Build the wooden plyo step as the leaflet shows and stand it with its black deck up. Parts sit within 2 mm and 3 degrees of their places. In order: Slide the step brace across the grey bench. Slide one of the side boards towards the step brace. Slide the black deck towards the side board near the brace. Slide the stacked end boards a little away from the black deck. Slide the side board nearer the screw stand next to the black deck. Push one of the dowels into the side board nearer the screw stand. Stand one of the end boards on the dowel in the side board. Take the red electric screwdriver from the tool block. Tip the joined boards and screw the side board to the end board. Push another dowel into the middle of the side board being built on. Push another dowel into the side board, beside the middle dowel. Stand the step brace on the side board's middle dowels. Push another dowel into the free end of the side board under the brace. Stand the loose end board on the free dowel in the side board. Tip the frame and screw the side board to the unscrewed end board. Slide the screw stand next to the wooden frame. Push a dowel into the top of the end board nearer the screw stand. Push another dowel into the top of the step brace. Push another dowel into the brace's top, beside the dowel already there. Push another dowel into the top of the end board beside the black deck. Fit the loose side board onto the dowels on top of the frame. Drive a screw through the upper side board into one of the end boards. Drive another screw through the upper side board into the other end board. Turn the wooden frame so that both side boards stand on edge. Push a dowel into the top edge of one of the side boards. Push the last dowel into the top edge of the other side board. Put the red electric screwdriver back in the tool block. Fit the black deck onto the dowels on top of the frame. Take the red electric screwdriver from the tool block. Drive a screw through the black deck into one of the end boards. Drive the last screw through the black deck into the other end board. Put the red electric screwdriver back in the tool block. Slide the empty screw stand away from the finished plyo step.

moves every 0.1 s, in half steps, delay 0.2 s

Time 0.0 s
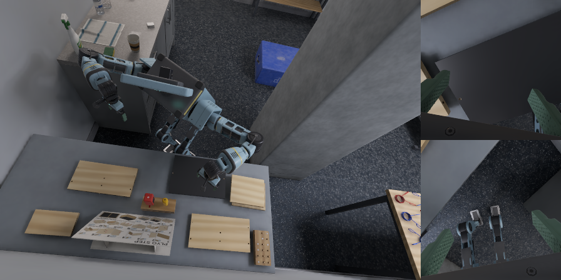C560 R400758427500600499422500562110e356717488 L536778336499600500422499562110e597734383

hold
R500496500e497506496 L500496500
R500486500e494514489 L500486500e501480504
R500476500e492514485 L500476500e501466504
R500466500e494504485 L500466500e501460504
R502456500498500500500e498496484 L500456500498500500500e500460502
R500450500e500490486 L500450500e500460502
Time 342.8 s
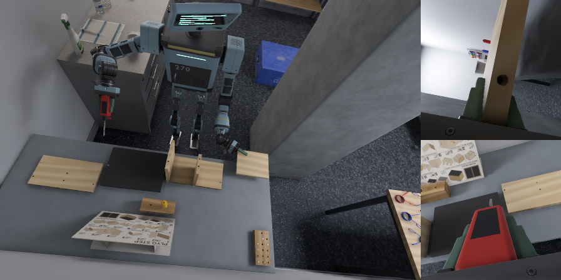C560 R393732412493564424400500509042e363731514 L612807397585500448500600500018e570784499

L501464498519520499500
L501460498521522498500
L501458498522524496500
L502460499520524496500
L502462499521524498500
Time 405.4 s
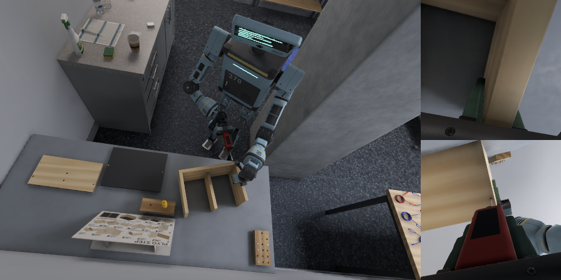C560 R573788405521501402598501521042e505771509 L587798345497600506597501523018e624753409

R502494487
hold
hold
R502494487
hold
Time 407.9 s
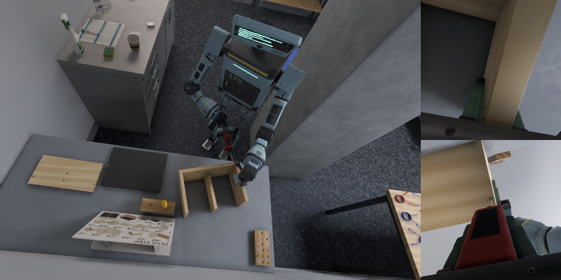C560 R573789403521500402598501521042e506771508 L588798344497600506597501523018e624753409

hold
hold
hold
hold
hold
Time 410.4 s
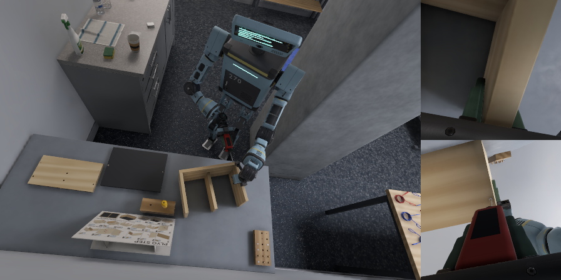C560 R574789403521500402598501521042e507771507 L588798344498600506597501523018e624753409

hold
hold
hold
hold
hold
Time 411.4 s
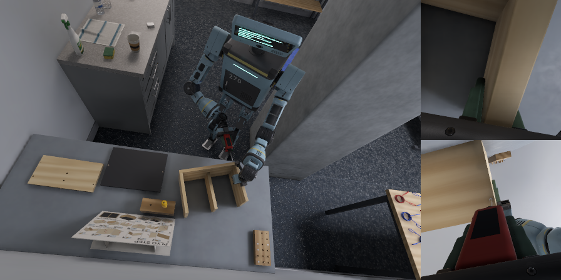C560 R574789402521500402598501521042e507771507 L588798344498600506597501523018e624753409

hold
hold
hold
hold
hold
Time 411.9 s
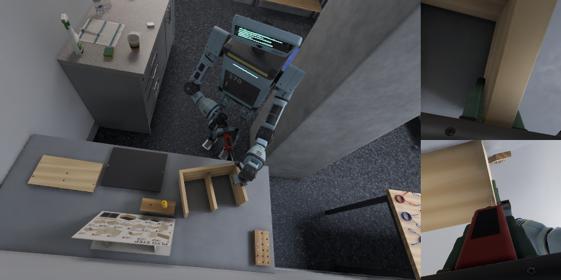C560 R574789402521500402598501521042e507771507 L588798344498600506597501523018e624753409

hold
R502494485 L493496513
R501494483
R500494481 L492496515
hold
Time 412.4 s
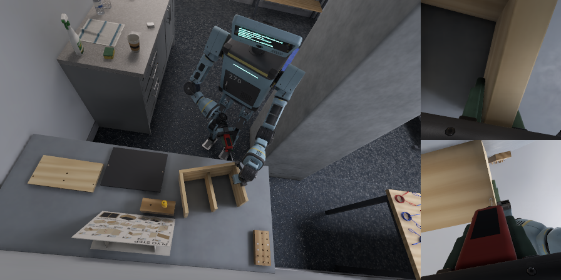C560 R574789402521500402598501521042e507771507 L588798344498600506597501523018e624753409

R502494480
hold
hold
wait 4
R499492490 L495496510
R497492503 L495496504
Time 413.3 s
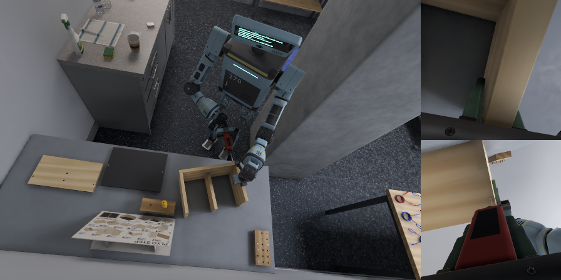C560 R574789402521500402598502521042e507771507 L588798344498600506597501523018e624753409

R493494517 L497496497
R492496534 L498496492
R487498552
R480494563499502496500e471500547
R458480553498508480500e469500549 L499496498
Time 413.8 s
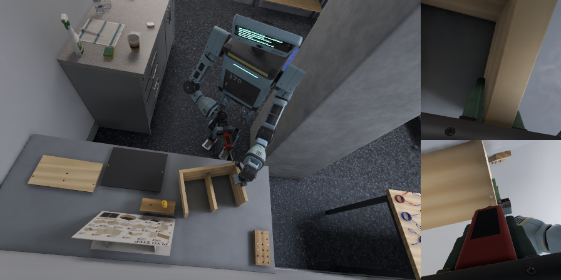C560 R572788408521500402598500521042e504772513 L588798344498600506598501522018e624752408

R440466536497516463500e474500552 L498494501498498501500
R427454521496518453500 L497484509489500497500
R420448513494520447500 L491470519475500495500
R418448511491520446500 L490462528467500494500
R418448513491520446500 L488462535464500492500
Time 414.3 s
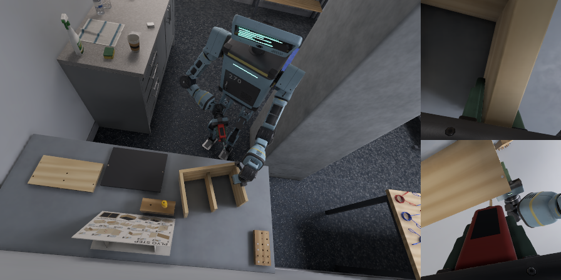C560 R560781418511495401596476512042e498772524 L587797345498600504597501522018e624754409

R418452511492520448500e486494528 L488468535467500494500e508546546
R416452507491520446500 L488470535467500494500
R418456507491520446500 L487474538467500494500
R416456507490520449500 L487474540464500492500
R415458510490520449500 L488480542467500494500
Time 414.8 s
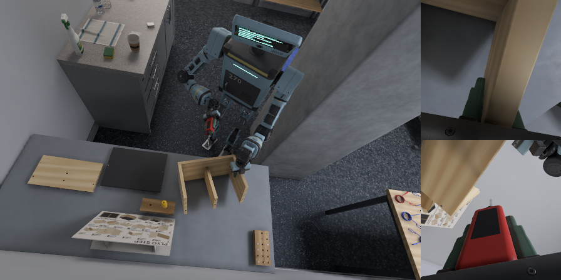C560 R535767421484488402569428498042e494771534 L585789354506596471597500522018e629769424

R415460510490520447500e490492516 L488484542467502494500
R416462512490520447500e489490512 L486488542467502494500
R418464513490520447500e489492512 L487490544467502494500
R419468515490520447500 L487492544468502493500
R419466517488518449500 L487494544470502493500
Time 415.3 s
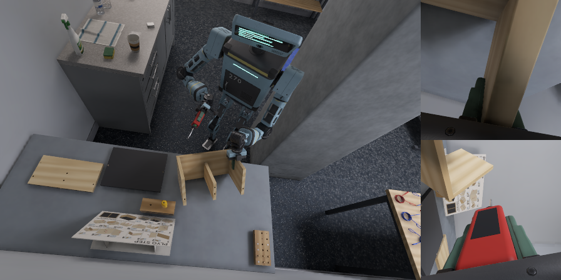C560 R512756424461493408524403497042e491768539 L583786365513580442597501522018e635776434

R420466519488518449500 L480494542470502493500
R423468522490520449500 L470494539470502493500
R426468525488520447500 L452498534471502494500
R427468529488518447500e482484508 L441502527471504494500
R429468533488518449500e477480507 L448504502474512496500
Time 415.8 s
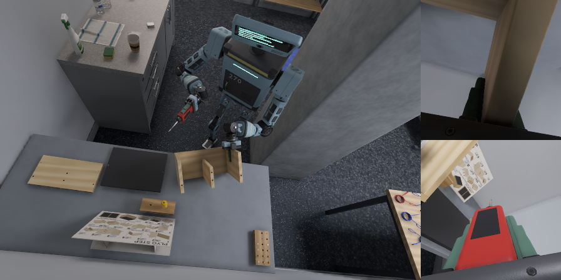C560 R490747429445509417473404507042e488766541 L577785376519557420597500523018e636779440

R431464534488518449500e479480507 L466506477479520498500
R436464535488518447500e482480508 L488508462481524500500
R437464539488518447500e481480506 L503508457481524500500
R437464545488520449500 L511510455479524500500
R437464547488520449500 L513512456479522500500
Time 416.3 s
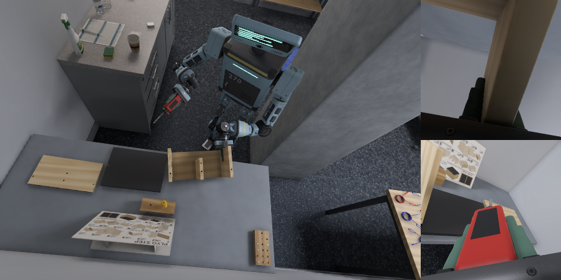C560 R472739437441527424436427524042e483762543 L568788373510536407599500511018e637779438

R440464548488520449500 L513514462479518500500
R440466550488520449500 L511518476477514501500
R447466550489520451500 L507520496480508502500
R454466548489518453500 L504518511485502500500
R465470541490514461500 L502510512
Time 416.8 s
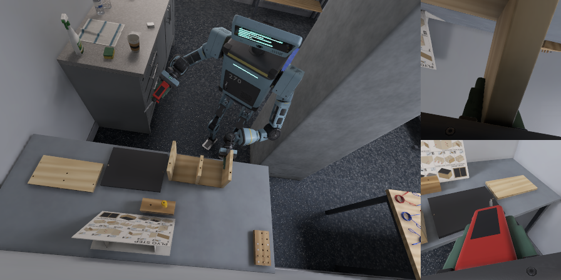C560 R453728451448549430415474546042e478756543 L571793362489509401599501489018e652777433

R477478528492510475500
R490488514496504487500
hold
R501498502
hold
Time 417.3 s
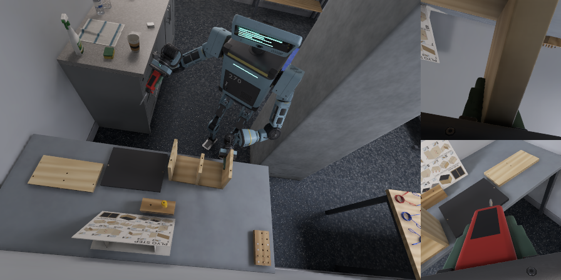C560 R447723459456558431416501554042e476754542 L571795364489505401599501489018e651777433

hold
hold
hold
R500496500
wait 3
L501504502500500500526
L501500504
L503500522
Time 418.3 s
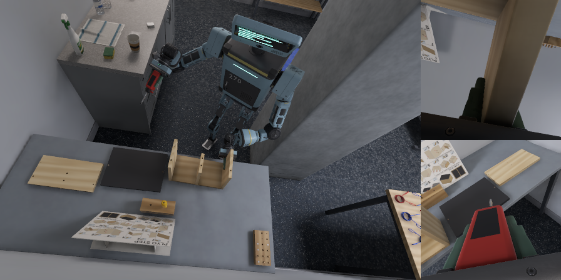C560 R447723459456558431416500554042e476754542 L571795364489505401599501489018e651777433

L506498544
L508498567
L509494581
L512480584498498501500
L514460577498496501500
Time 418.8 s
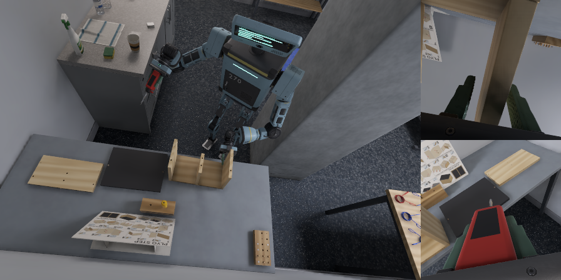C560 R447722459456558431416500554042e476754542 L572794375489506401599501489044e655780440

L514434557498494501500
L515412535498492501500
L516402524496492499500
L516400524496492499500
L515400522496492499500
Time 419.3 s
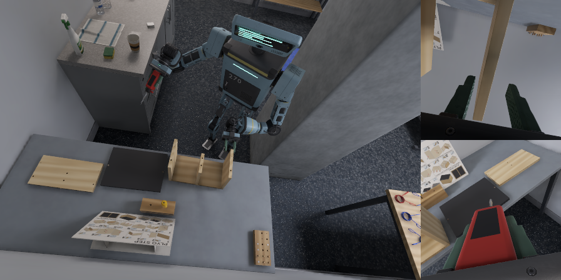C560 R447722459456557431416500554042e476754542 L576780390493505400600501493044e657782445

L515400522496492499500e473498494
L515402522496492501500e465500496
L513410521498492501500e459508521
L510428518497494499500e462508527
L509448514496496499500
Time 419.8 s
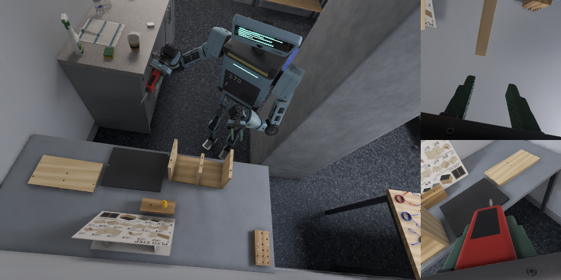C560 R447723459456558431416500554042e476754542 L580750397501501400600501501044e648783447

L506474506
hold
hold
hold
hold
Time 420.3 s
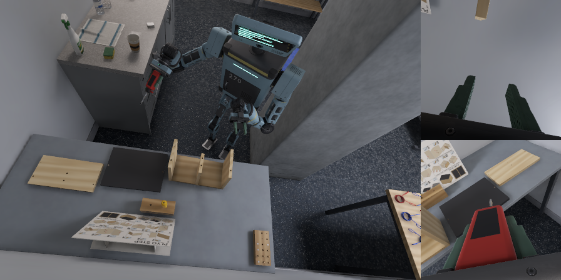C560 R447722459456558431416500554042e477754542 L582741400503500400600500503044e645783448

hold
L499500498
L497498499
hold
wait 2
B503499500
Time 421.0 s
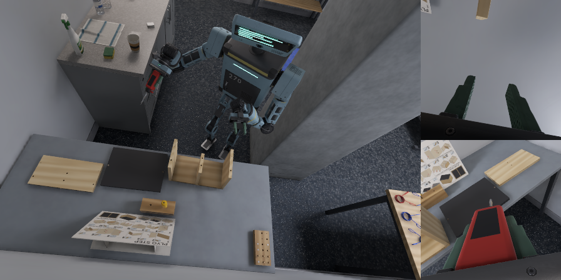C560 R447722459456557431416500554042e477754542 L582741400503499400600500503044e644783448

B513496499
B526492497
R492504494500502500500 B539488495
R492504494 B549484494
B554483494
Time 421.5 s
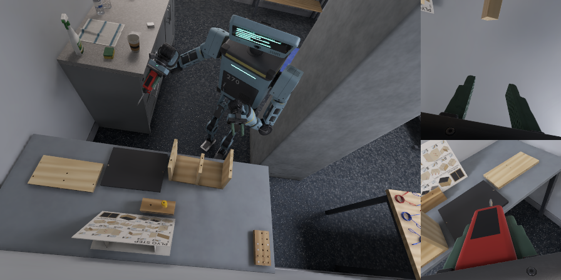C560 R439722454455557431417500555042e469754536 L573740393502499400600500502044e635783441

B556482494
B554483494
B548485494
B539488495
B528491497
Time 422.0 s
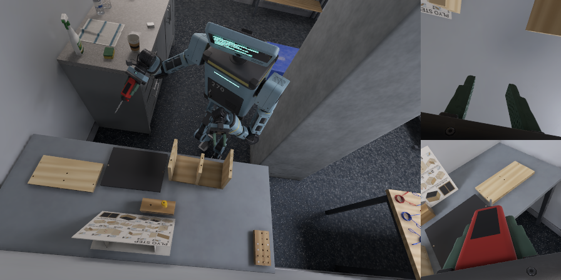C560 R412723437453557433418500557042e445754519 L545741373500500400600500500044e610783420

B515495498
L506498504
hold
hold
hold
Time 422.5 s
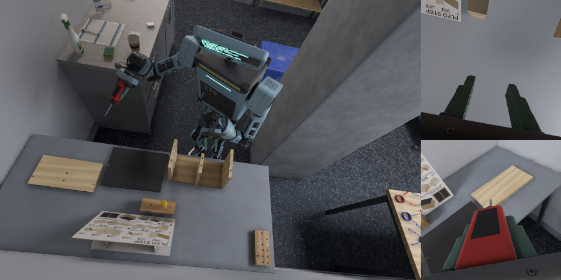C560 R406722433453557433418500558042e439754515 L538741369499499400600500499044e603783415

hold
hold
hold
hold
hold
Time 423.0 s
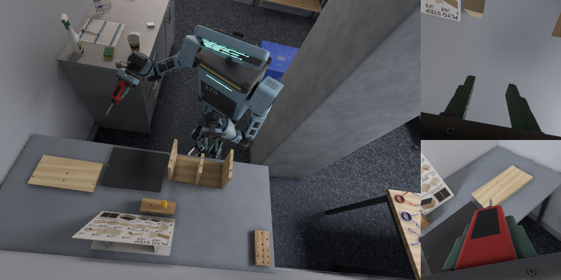C560 R406722433453557433418500558042e439754515 L538741369499500400600500499044e603783415

hold
L517500481502500499540
L534500458506500500540
L552500437509500501540
L562500425511500500540
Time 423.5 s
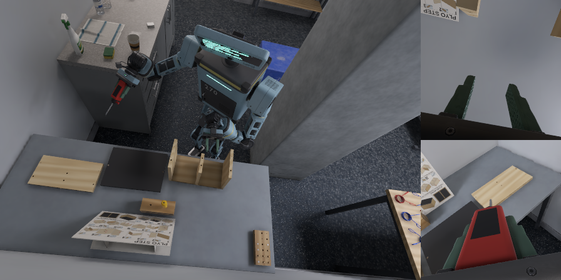C560 R406722434453557433418500558042e439754515 L542741364499502400600500499059e606783413

L567498419510502499534
L568498418510502499500e572474457
L568500418513500500500e571470460
L570502417513500500500
L571504419513500500500
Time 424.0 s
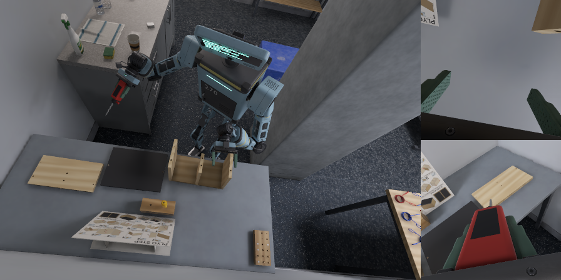C560 R406722433453557433418500558042e439754515 L558741345498510401600500498108e621778405

L572512421513500500500
L572522423515500499500
L574532429516502498500e570464500
L576542434516502498500
L574552440517502500500
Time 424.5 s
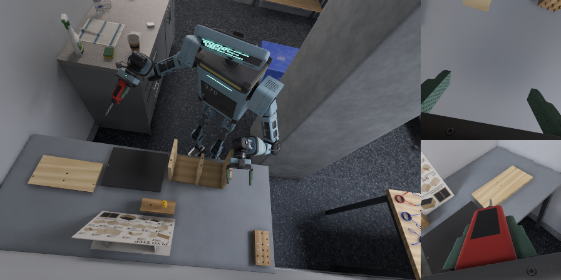C560 R406722433453557433418500558042e439754515 L580745321497524403600499497108e645766399

L572560447519500500500
L570568454519500500500e545474518
L568576459519502500500e537480521
L566580464519502500500e532480518
L567582468518500498500e527478511
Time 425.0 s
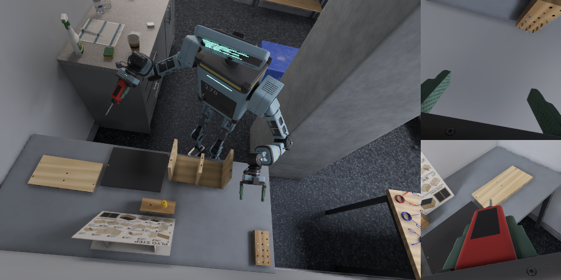C560 R406722433453557433418500558042e439754515 L598760307496539408600500496108e658759402

L567582468518500498500e523478505
L565582468521502499500e520478497
L564582466521502499500
L562580465516502498500
L554578461515502499500
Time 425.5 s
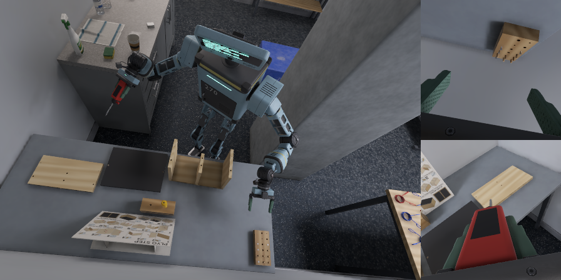C560 R406723433453557433418500558042e439754515 L618785297495557418600500494108e666752403

L539574454513500500500
L522562448508500499500e462510460
L507548453
L499534462
L497518480
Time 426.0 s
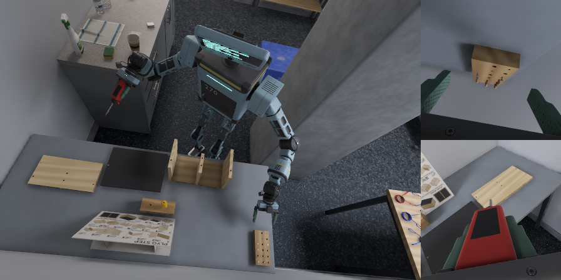C560 R406722433453557433418500558042e439754515 L627804284495564424600500493108e660751395

hold
hold
hold
hold
L502500499e509482490
Le517466481
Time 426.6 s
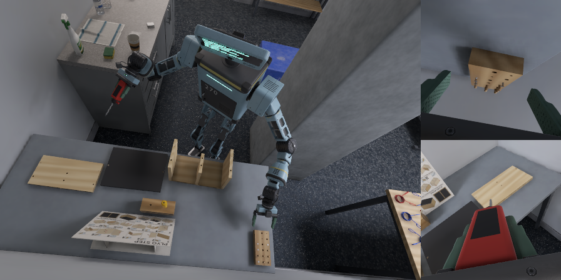C560 R406722433453557433418500558042e439754515 L626806281495564423600500493108e657752393

Le518460479
Le514460480
L502498499e512460479
Le508462480
L503502501e506466481
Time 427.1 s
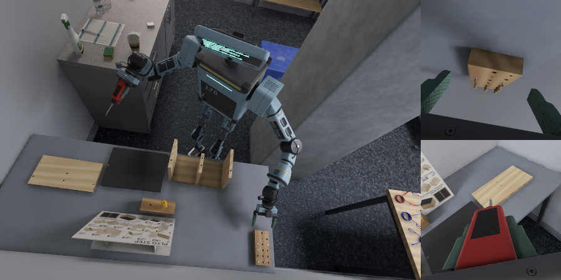C560 R406722433453557433418500558042e439754515 L626806281495564423600500493108e661742387

Le504466482
L503500501e502470482
Le501472485
Le498474484
Le498476484
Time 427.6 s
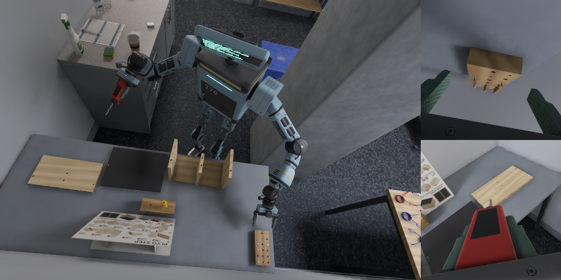C560 R406722433453557433418500558042e439754515 L626806281494564424600500493108e662735383

Le497478486
Le497480486
L502498499e495478487
L503502501500500500500e496482489
Le496482489
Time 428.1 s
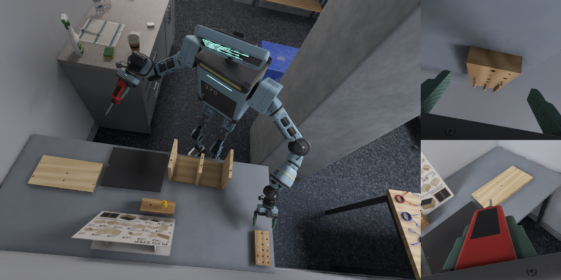C560 R406722433453557433418500558042e439754515 L626806281494565424600500493108e661728379

Le494486489
Le494484489
Le494484489
Le494486489
Le494486489
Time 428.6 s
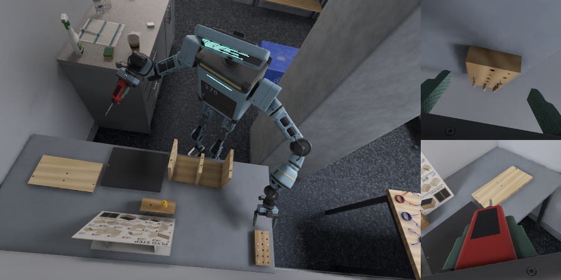C560 R406722433453557433418500558042e439754515 L626806281494564424600500493108e660723376

Le495484491
Le492486490
L502500499
Le495492493
hold
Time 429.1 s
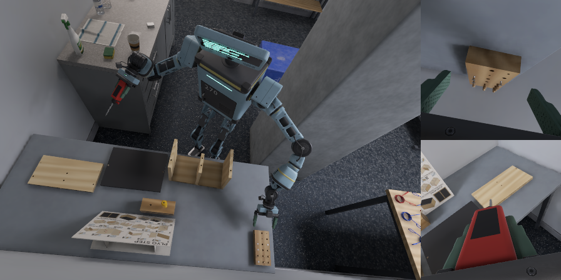C560 R406722433453557433418500558042e439754515 L626806281494564424600500493108e659719374

hold
hold
hold
L498512488500498500500
L497522473
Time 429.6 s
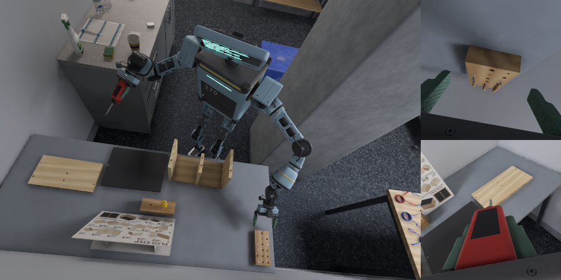C560 R406722433453557433418500558042e439754515 L626806281494564424600500493108e658719373

L497526467499498498500
L497526467
L498524471
L499520473
L499520475
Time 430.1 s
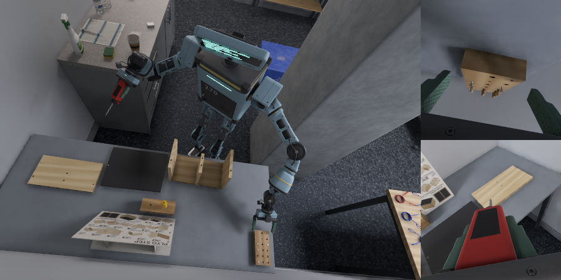C560 R406722433453557433418500558042e439754515 L625812274496564424600500494108e649725369

L498520475
L499518475
L499516479
L500510489
hold
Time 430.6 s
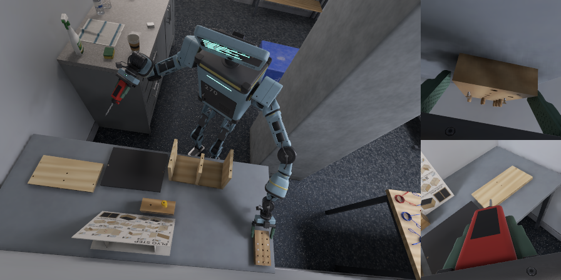C560 R406722433453557433418500558042e439754515 L625818267496564424600500494108e639732366

hold
hold
L500498500500500500477
hold
L500500500
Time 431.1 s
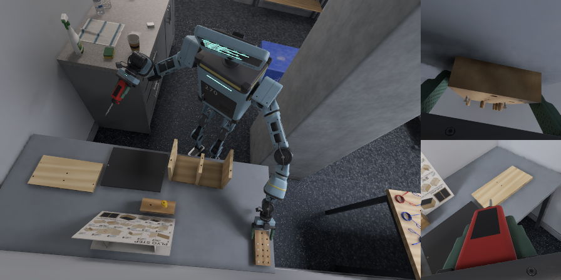C560 R406722433453557433418500558042e439754515 L625819266496564424600500494107e638733366

hold
hold
hold
hold
hold
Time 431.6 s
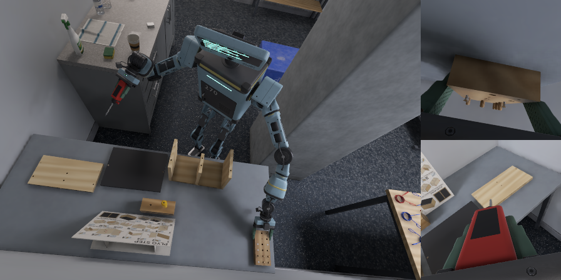C560 R406722433453557433418500558042e439754515 L625818266496564424600500494090e638733366

L499502504
L497500514500500500500
L494500530
L493502547
L493502562
L488502574
